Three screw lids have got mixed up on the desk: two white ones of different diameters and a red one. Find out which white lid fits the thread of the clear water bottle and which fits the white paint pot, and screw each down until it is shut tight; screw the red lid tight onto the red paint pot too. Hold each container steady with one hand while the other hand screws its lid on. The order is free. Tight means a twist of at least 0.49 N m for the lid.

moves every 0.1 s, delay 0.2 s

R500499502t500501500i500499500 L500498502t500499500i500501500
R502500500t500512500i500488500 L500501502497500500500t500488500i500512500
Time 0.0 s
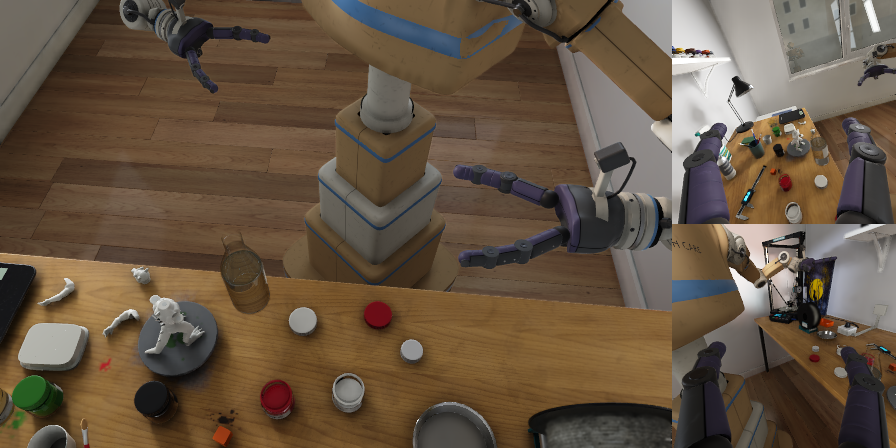C555 R458638435583507445444510418126t500426646i500574647e421628527 L539606326401507513515524596126t500575646i500426647e628616369

R504502497499502500500 L500504502492500499500
R508506491499504500500t500511499i500489499 L501510503483500498500t500489500i500511500
R512510485498505500500t500507499i500491499 L501517504474500497500t500493500i500511500
R518515478498507500500t500506500i500496500 L500526504463501495500t500494500i500511500
R522519472497509501500t500501501 L500532504455503493500t500495500i500511500
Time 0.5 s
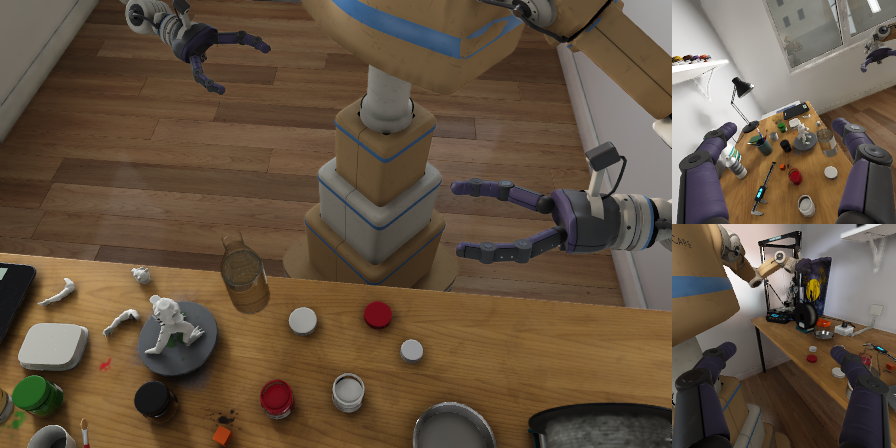C555 R460640432581506442441510420105t500438646i500561647e423630527 L539609327401511512515540590107t500562646i500439647e628615370

R525521468497511501500t500506502i500483501 L500535504450505492500t500494500i500511500
R526522467497512501500t500501500i500498500 L500535504449507491500t500493500i500511500
R528524465497512501500t500502500i500495500 L500537504448510489500t500493500i500511500
R527524465497512501500t500499499i500507499 L500537505450512487500t500492500i500504500e508492507
R527523465497512501500 L500537505451514486500t500492500i500505500e507491505
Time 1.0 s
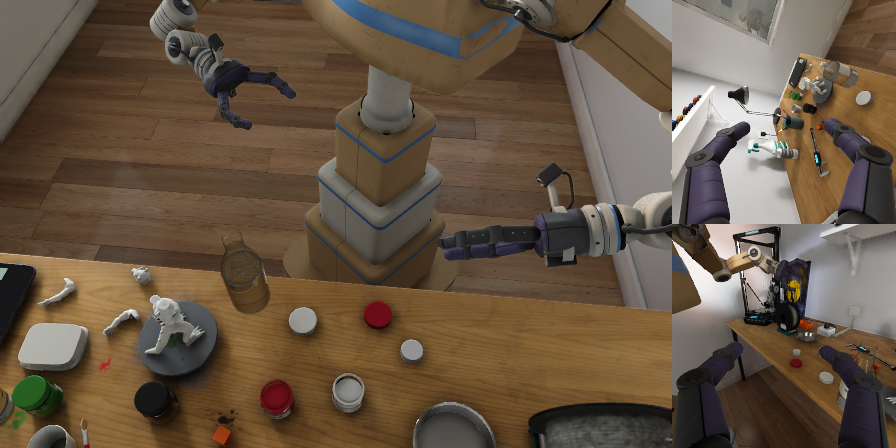C555 R472651415570504429429505430088t500445647i500550647e433643521 L539628327405531502530591529080t500552646i500455647e632615375

R526523466497512501500 L500537505451516486500t500492500i500504500e505493503
R524521470498511501500 L500536504452518485500t500492500e502495500
R520517476498509501500 L500535504454520484500t500499500i500508499e499501499
R514512483499507501500 L499534504455522482500t500486498i500525495e498501497
R509508490499505501500 L499532504456523481500t500494499i500508499e497497494
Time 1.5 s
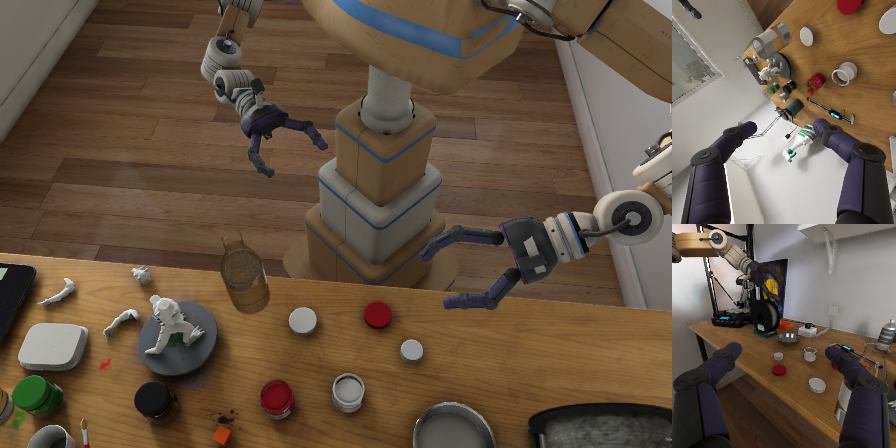C555 R486664396554500416416501446095t500444646i500555646e451655511 L540651329416553490546560435061t500540646i500463647e635612377

R504503495 L499531505457526480500t500499500i500494501e497493492
R502500499500501500500 L499531505459528479500e494499491
L500530503462528478500
L500528503464530477500
L499527504465532476500
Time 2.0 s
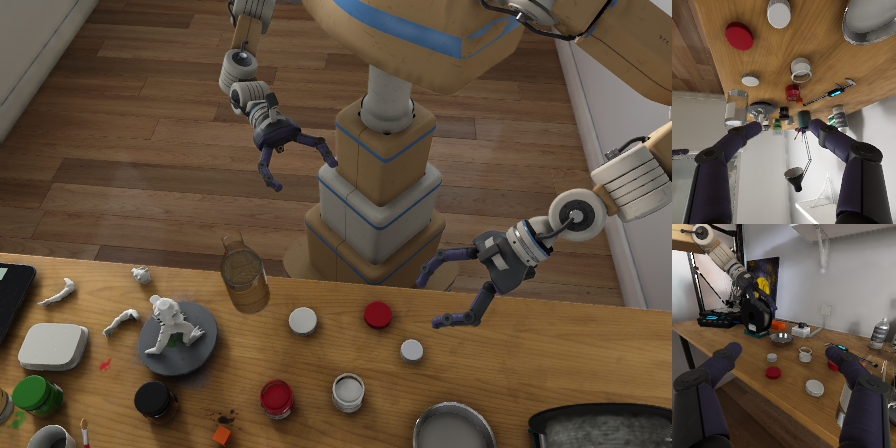C555 R488666392550500414414500450095t500444646i500555646e455656509 L539669330432570479512483402057t500537646i500464647e633611374

L498526504467533476500
L499523504472531477500
L501518502478526480500e483493481
L502515502482523482500e489519496
L501516505483525481500e489533502
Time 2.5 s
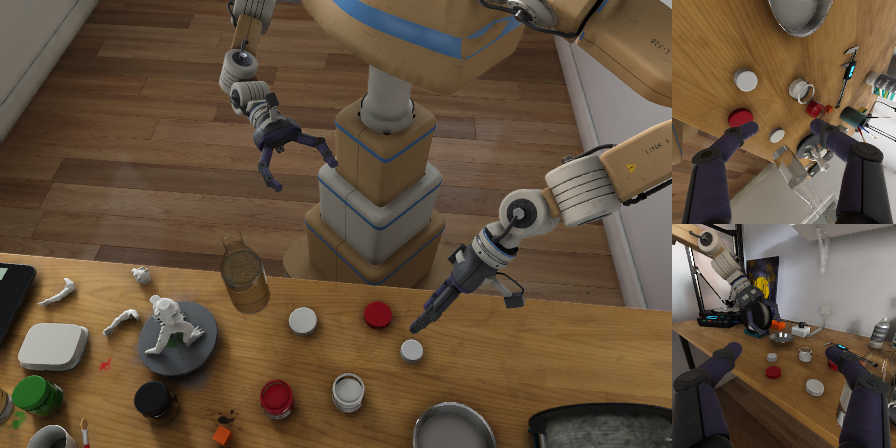C555 R488666392550500414414500450095t500444646i500555646e455656509 L539682330449581471451445432058t500538646i500463647e626603362

L500519505480532475500
L499521504480536472500
L498521503481538471500
L498518502484535473500
L499514502488531476500
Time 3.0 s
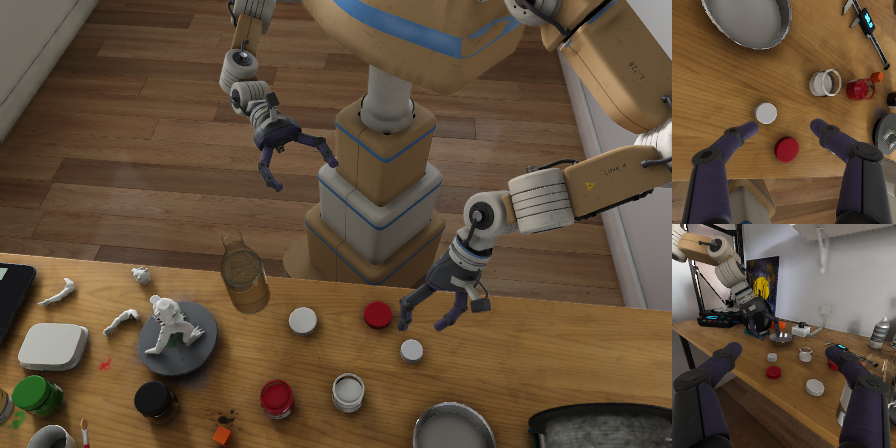C555 R488666393550500414414500450095t500444646i500555646e455656509 L540693331468588465408462489058t500538646i500463647e618617361

L499510503491525481500
L500507503494517486500
L500504502497510491500
L500500501499504496500
hold
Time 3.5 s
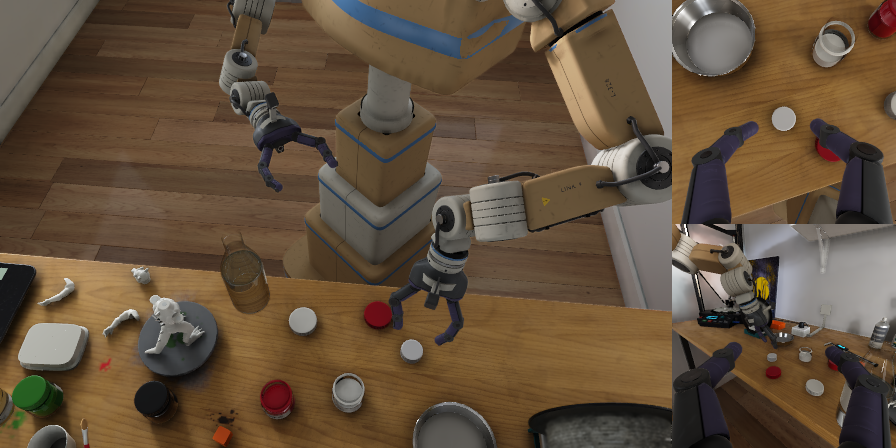C555 R488666393550500414414500450095t500444646i500555646e455656509 L539700331483591461408499538058t500538646i500463647e606627359

hold
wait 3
R500498502 L500498502
R500497503 L500497503
hold
hold
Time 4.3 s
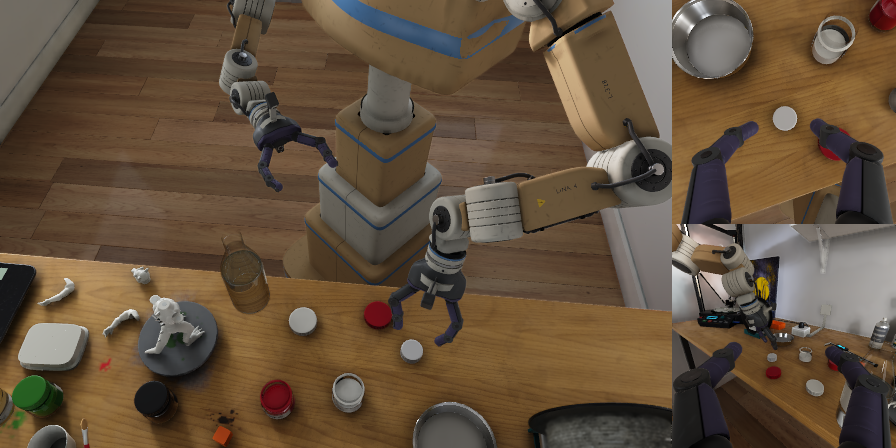C555 R488666393550500414414500450095t500444646i500555646e455656509 L539700331484591461408500539058t500538646i500463647e605627359

hold
R500499501 L500503500t500497499i500504499
L499509498t500489498i500516497
L497517496t500495499i500508499
L497521496t500486498i500520496
L498519498t500504501i500493501
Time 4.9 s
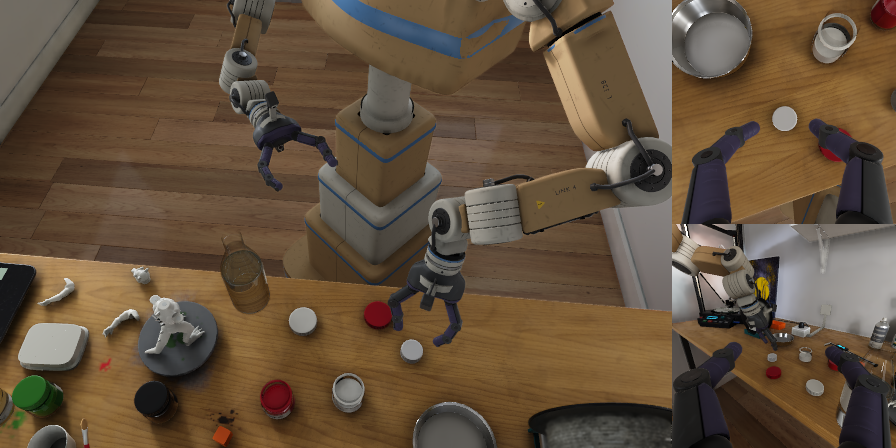C555 R488666393550500414414500450095t500444646i500555646e455656509 L539703331484591461408500539045t500532645i500471645e605628360

L500513500
L500505500
Li500494501
hold
L500498502
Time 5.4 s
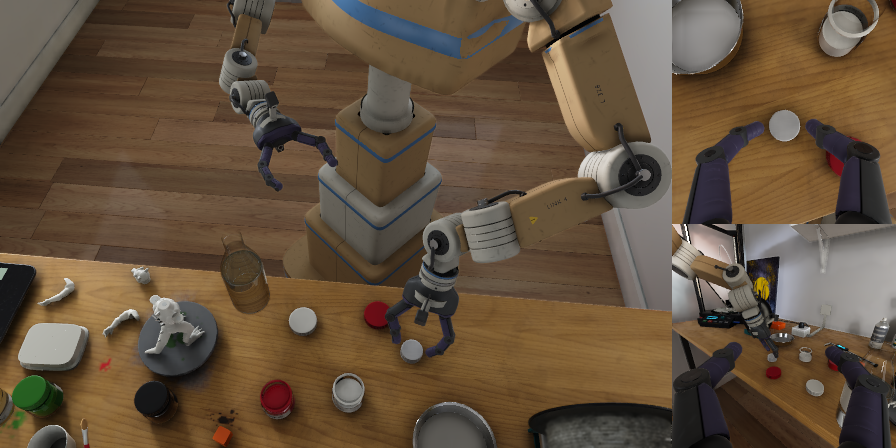C555 R488666393550500414414500450095t500444646i500555646e455656509 L538711329484591461408500539049t500533646i500468646e605631361

hold
L500499502
L500500502
L500501502
L500502502
L500502501
L500502501
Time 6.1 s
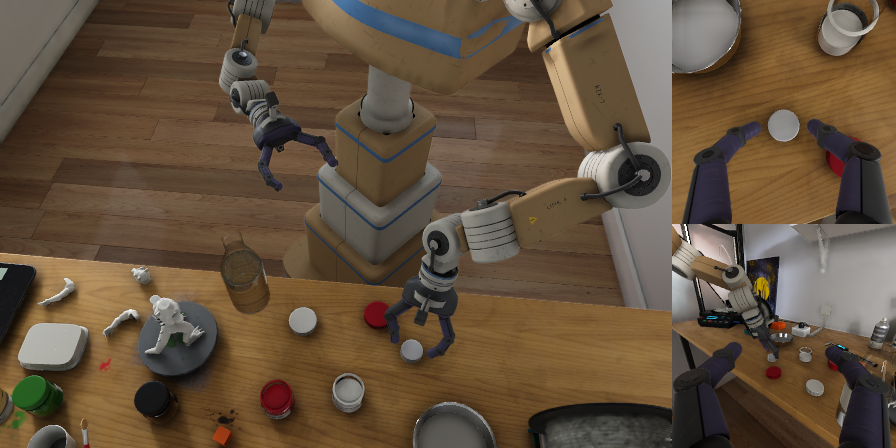C555 R488666393550500414414500450095t500444646i500555646e455656509 L538711329484591461408500539052t500534646i500466647e605631361

L500502502
L500502502
L500502501
L500502501
L500502502
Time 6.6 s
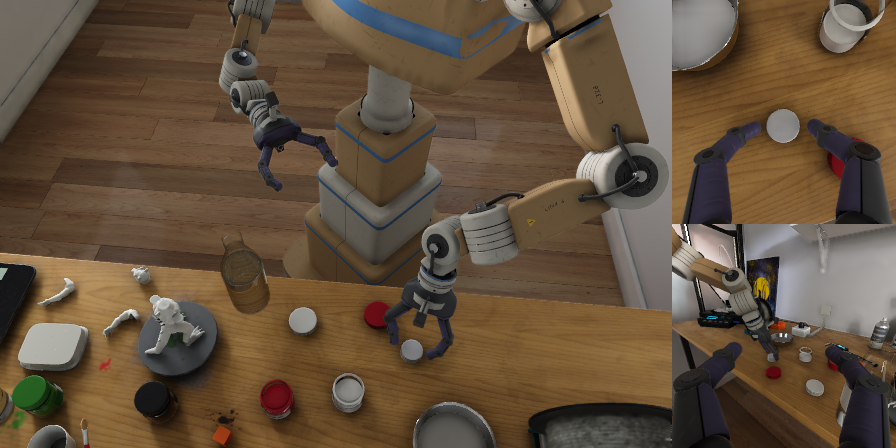C555 R488666393550500414414500450095t500444646i500555646e455656509 L538714329484591461408500539052t500534646i500466647e604632362

L501502502
L501501501
L500501501
L500502501
L500502501
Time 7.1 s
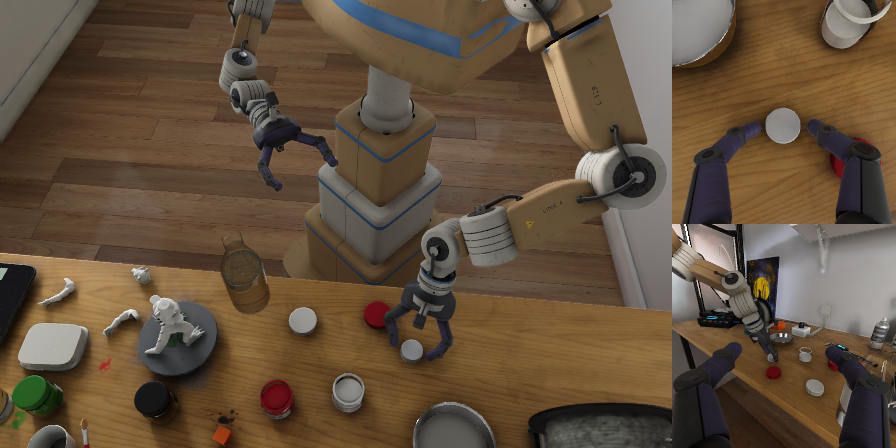C555 R488666393550500414414500450095t500444646i500555646e455656509 L538715329484591461408500539052t500534646i500466647e604632362

L500502501
L500502501
L500498501
hold
L500498501
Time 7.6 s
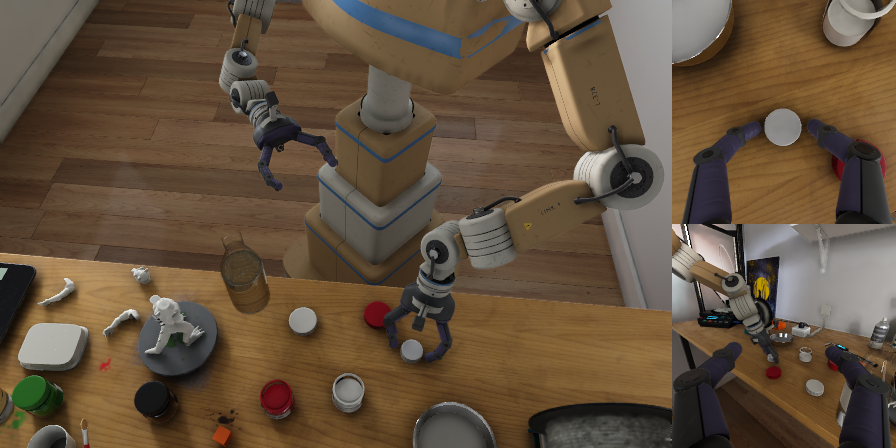C555 R488666393550500414414500450095t500444646i500555646e455656509 L538717329484591461408500539052t500534646i500466646e604633363

hold
hold
hold
L501497501t500501500i500499500
Lt500495500i500505500
L501497501
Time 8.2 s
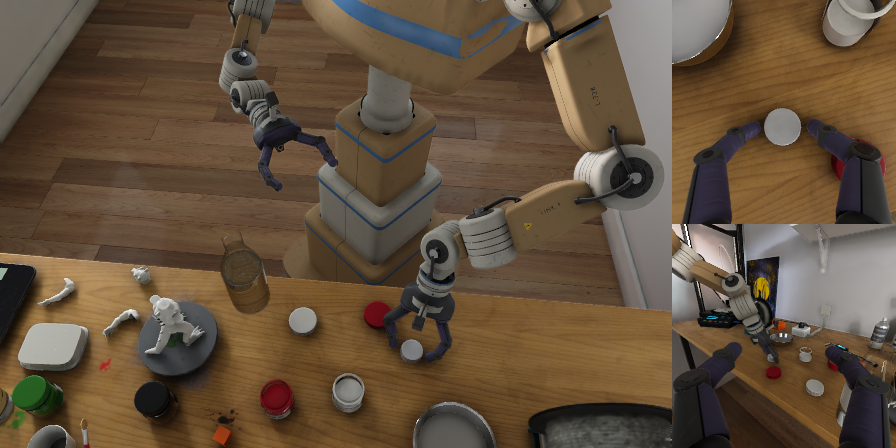C555 R488666393550500414414500450095t500444646i500555646e455656509 L538717329484591461408500539052t500534646i500466647e604633363

hold
Lt500495500i500505500
L500498502t500495500i500505500
Lt500495500i500505500
Lt500495500i500505500
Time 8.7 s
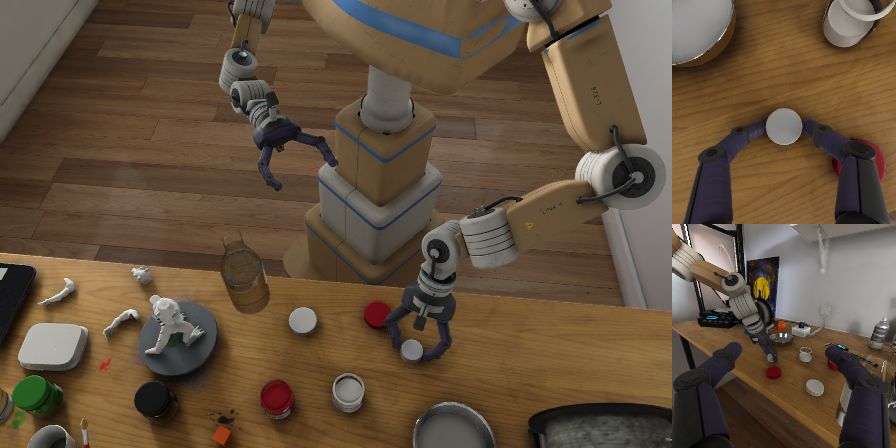C555 R488666393550500414414500450095t500444646i500555646e455656509 L538716329484591461408500539040t500528646i500472647e604632362

Lt500497499i500505499
Lt500493497i500513496
Lt500488496i500520493
Lt500487496i500520493
Lt500487496
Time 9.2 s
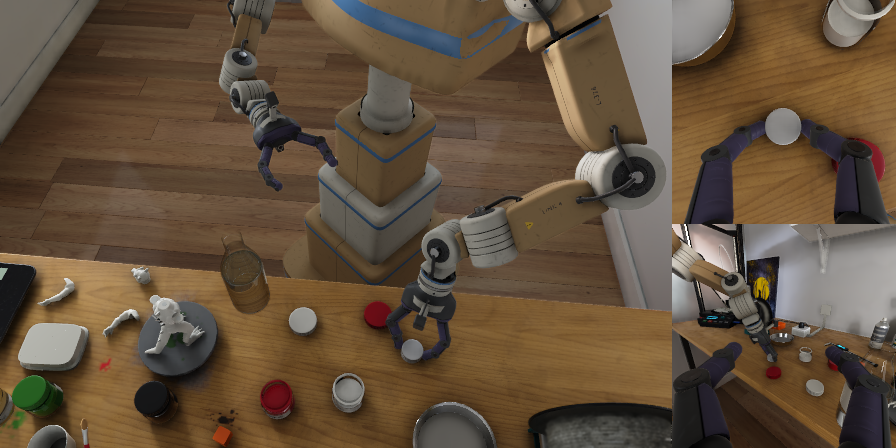C555 R488666393550500414414500450095t500444646i500555646e455656509 L538716330484591461408500539035t500525646i500474646e604632362

L500498501i500519494
L500494501
L499488502
L496478504500502500500
L492470506500503500500
L484463510500505500500
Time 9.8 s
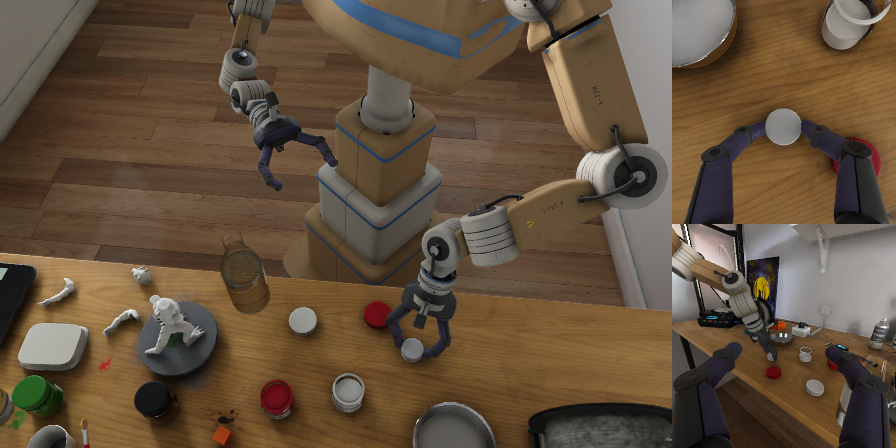C555 R488666393550500414414500450095t500444646i500555646e455656509 L538713330484591461408500539034t500525645i500475646e605631361

L477459513500507500500
L471460517500509500500e467495484
L466461519500511500500e459483476
L462463521500512500500e453466470
L462467521500512499500e453456470
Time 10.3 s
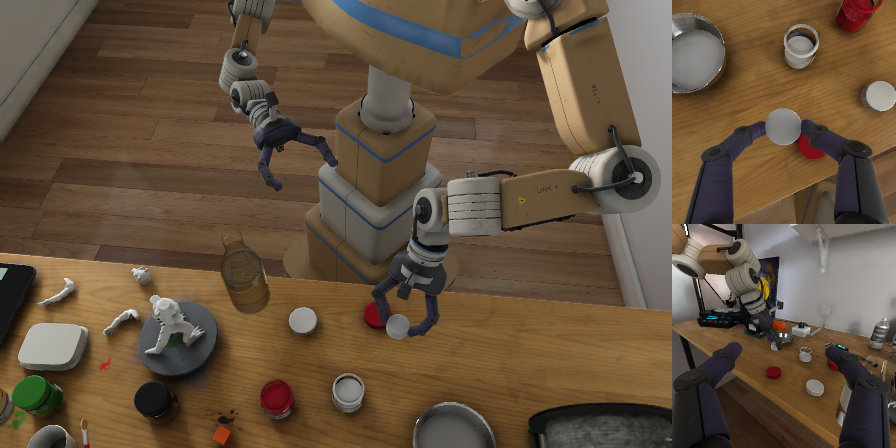C555 R488666393550500414414500450095t500444646i500555646e455656509 L529696335479590463413499548033t500525645i500475646e597629357

L463468522500512499500e452454477
L462468522501512499500e453458485
L462468522501512499500e456463492
L461468523500513499500e457463497
L462469523500513500500e461463502
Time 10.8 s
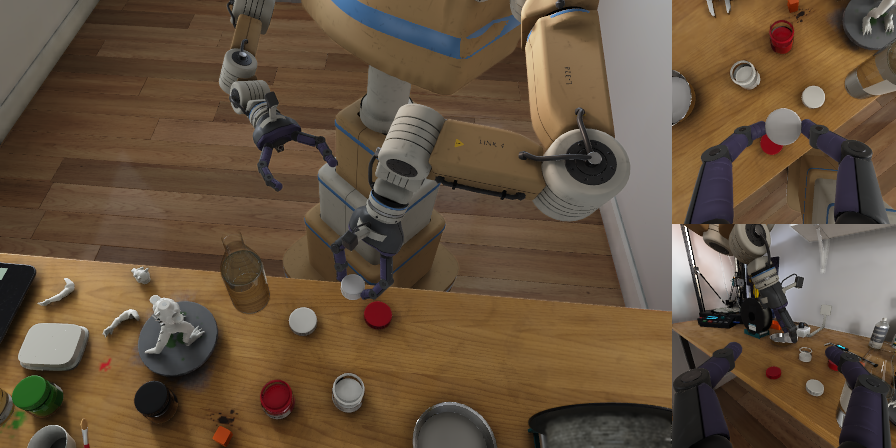C555 R488666393550500414414500450095t500444646i500555646e455656509 L508679345471590468425500566033t500525645i500475646e574609344

L461469523500512500500e463462504
L461469523501512500500e465459508
L462470522501512500500e469459511
L468474518500511500500e476463512
L474478515500509500500e481469512
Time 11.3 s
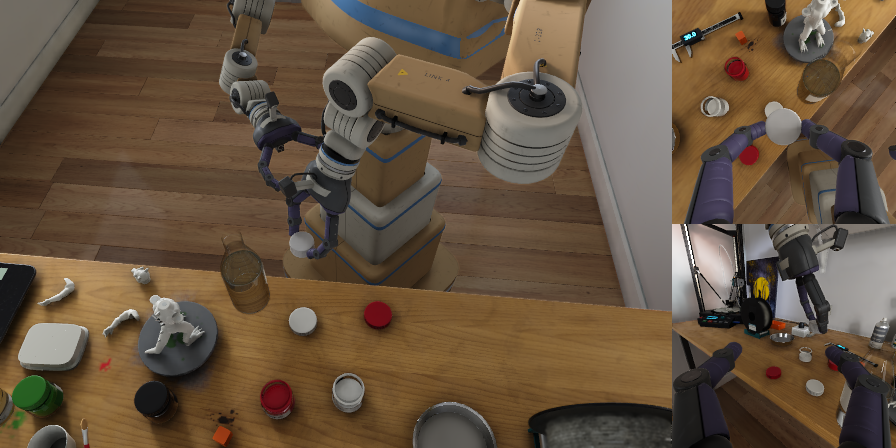C555 R488666393550500414414500450095t500444646i500555646e455656509 L488664357465590475442500581033t500525645i500475646e553589345

L483484511500506500500e487482509
L490490508500504500500e493492505
L495495504
hold
hold
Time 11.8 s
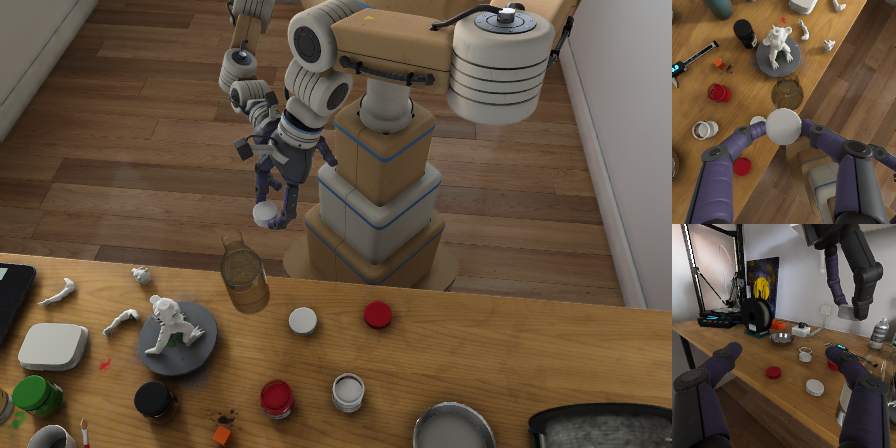C555 R488666393550500414414500450095t500444646i500555646e455656509 L475654363463591480454501589033t500525645i500475646e543575350

hold
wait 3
L502499501
hold
hold
hold
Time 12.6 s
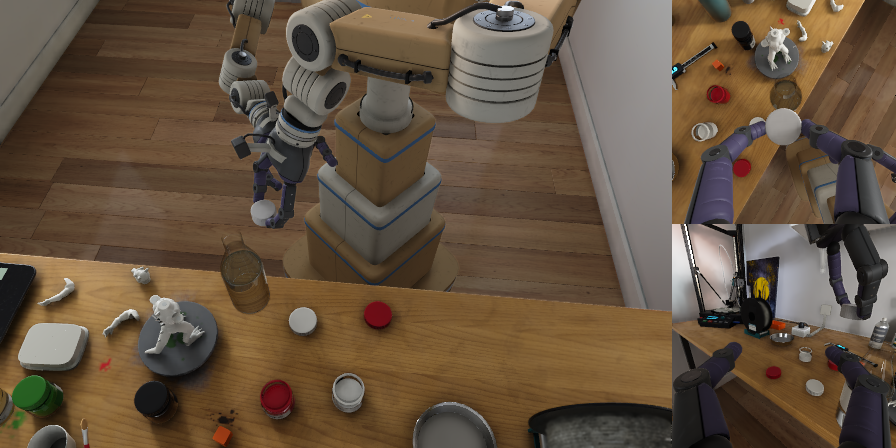C555 R488666393550500414414500450095t500444646i500555646e455656509 L475654363462591480454500589033t500525645i500475646e544575350

L496499499
L490500497
L481502494
L475503491
L473505490500500501500
L477507491
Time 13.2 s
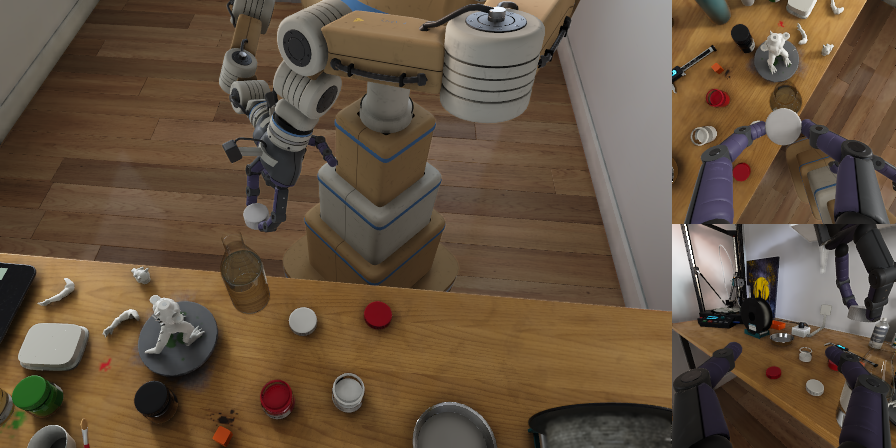C555 R488666393550500414414500450095t500444646i500555646e455656509 L469655361463591480454500589033t500525645i500475646e539577352

L487508495
L496509499
L500509501
L501508501
L501506501
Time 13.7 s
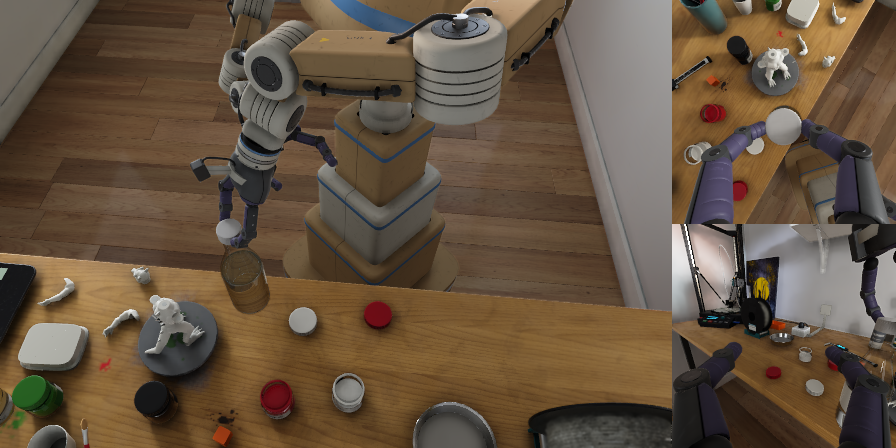C555 R488666393550500414414500450095t500444646i500555646e455656509 L461660357462591481454500589033t500525645i500475646e536580354

L501505501
hold
Lt500490497i500514496
Lt500497499i500505499
Lt500501500i500499500
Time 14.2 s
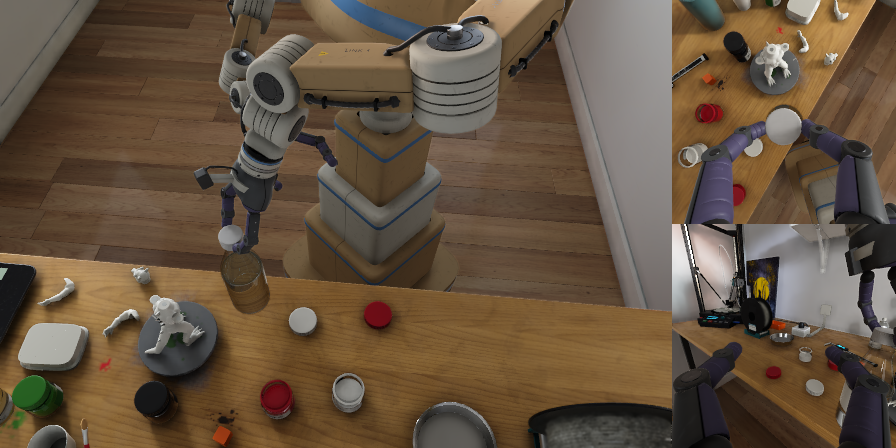C555 R488666393550500414414500450095t500444646i500555646e455656509 L461663357462590481454500589033t500525645i500475646e535582354

Lt500503500i500497500
Lt500505500i500495500
Lt500510500i500491500
L501499501t500508500i500493500
hold
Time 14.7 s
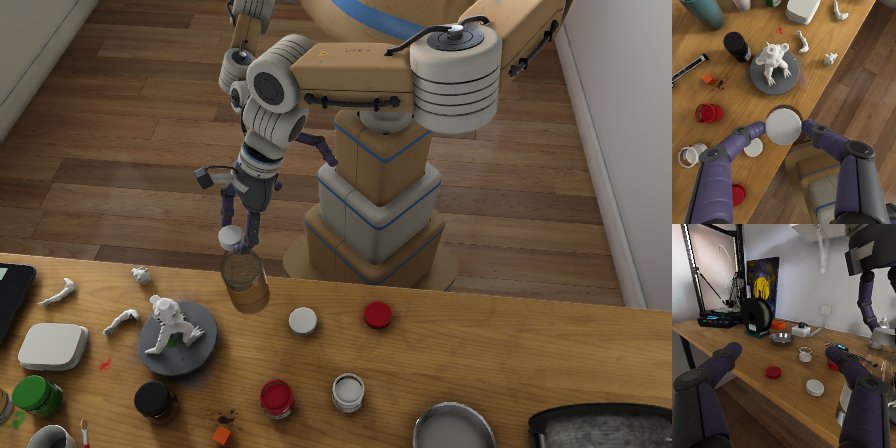C555 R488666393550500414414500450095t500444646i500555646e455656509 L461663357462590481454500589040t500528646i500472646e535582354

hold
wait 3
Rt500499500i500501500 L501501501
L501504501
L500509501500500499500
Ri500501500 L500511502
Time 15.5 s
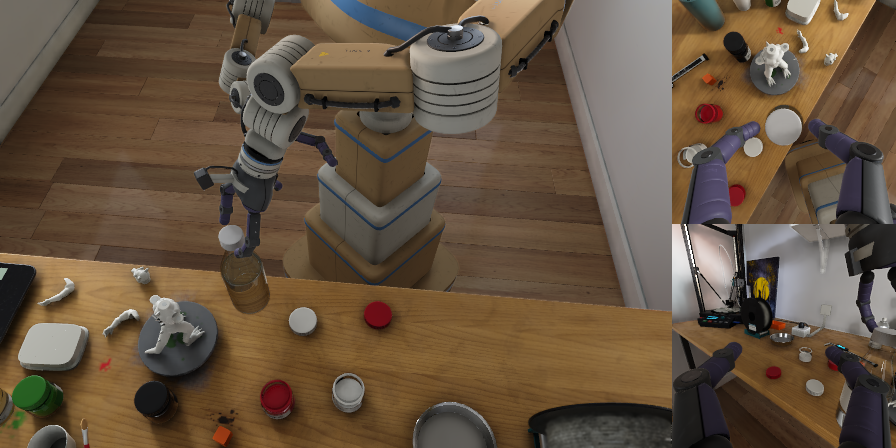C555 R488666393550500414414500450095t500444646i500556646e455656509 L461664357462590481454500589054t500536646i500465646e535583354

L501510502
L501507501
hold
hold
hold
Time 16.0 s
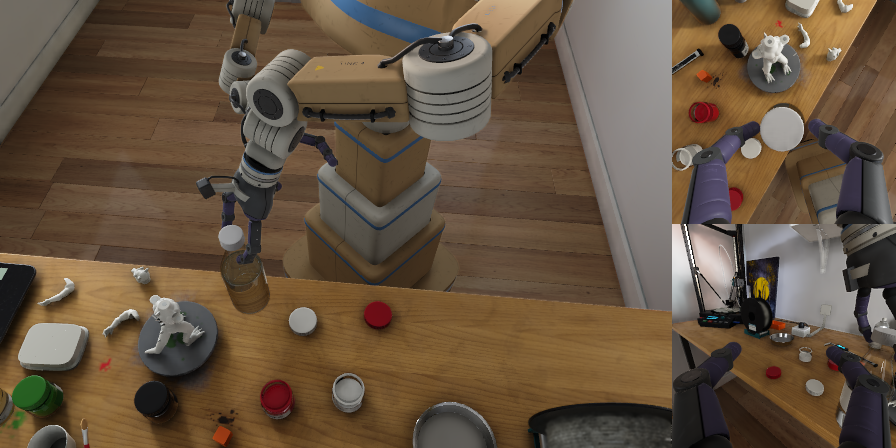C555 R488666393550500414414500450097t500443646i500556647e455656509 L461669357463591481454500589054t500536646i500465646e534586354

Lt500496500i500505500
hold
Lt500496500
Lt500496500i500505500
Lt500496500i500505500
Lt500496500
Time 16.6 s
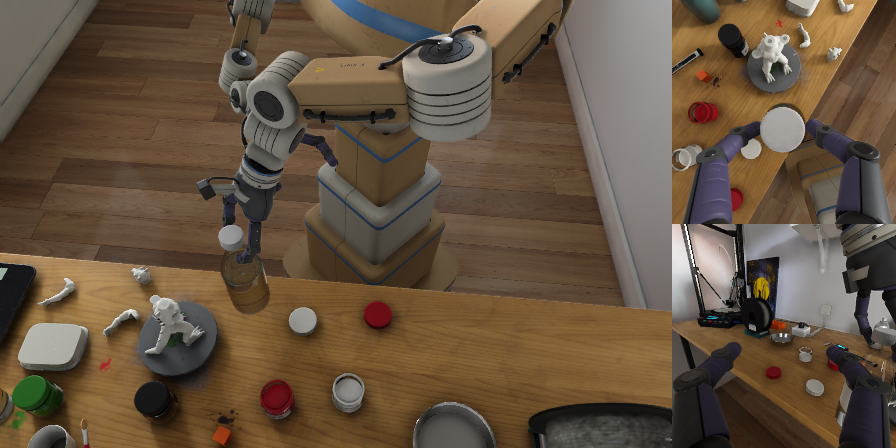C555 R488666393550500414414500450097t500443646i500556647e455656509 L461669357463591481454500589046t500532646i500469646e534586354

Lt500496500i500505500
Lt500496500i500504500
Lt500496500i500504500
Lt500496500i500504500
Lt500496500i500499500
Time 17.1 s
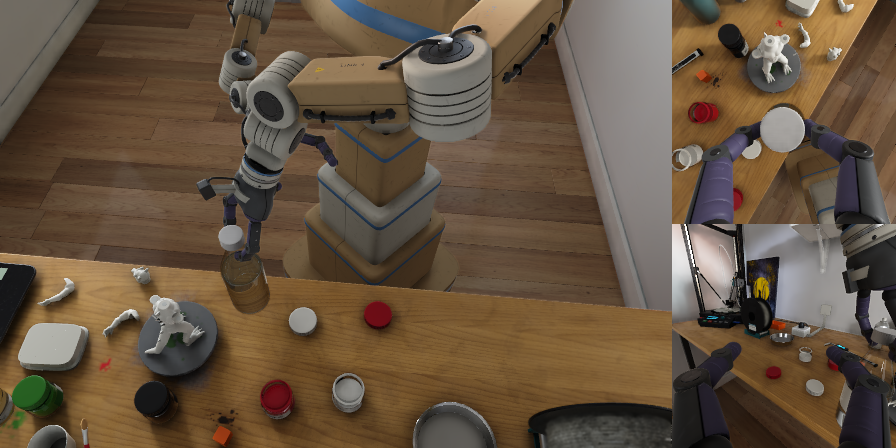C555 R488666393550500414414500450097t500443646i500556647e455656509 L461669357463591481454500589034t500526646i500476646e534586354

Lt500496500i500499500
Lt500496499i500508498
Lt500488495i500524491
Lt500479491i500536483
Lt500476489i500536482
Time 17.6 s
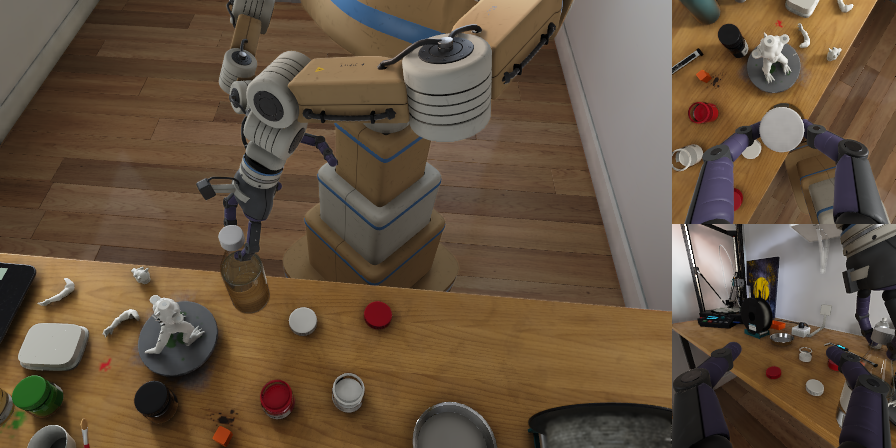C555 R488666393550500414414500450097t500443646i500556647e455656509 L461669358463591481454500589028t500522646i500478646e534586354

Lt500475489
hold
L501496501
L502491501
L504480502
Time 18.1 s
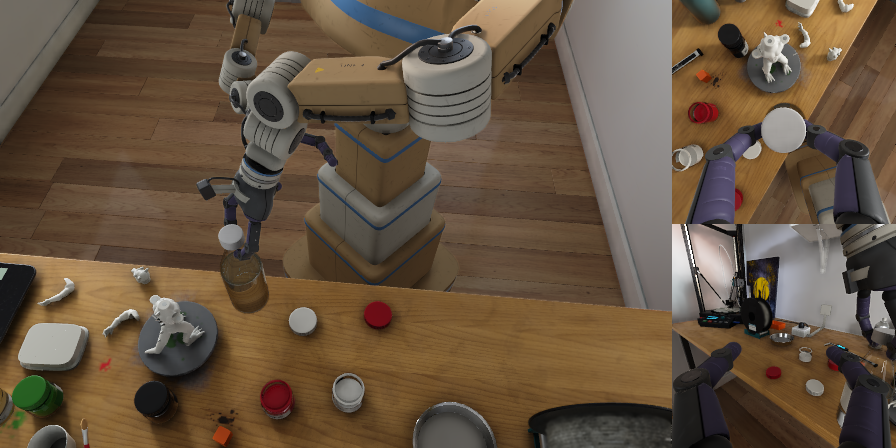C555 R488666393550500414414500450097t500443646i500556647e455656509 L461669357463591481454500589026t500522645i500479646e534586354

L507469504500499500500
L516460508500498500500
L527457512500497500500
L538462515500497500500e521470494
L546469518500496500500e523464497
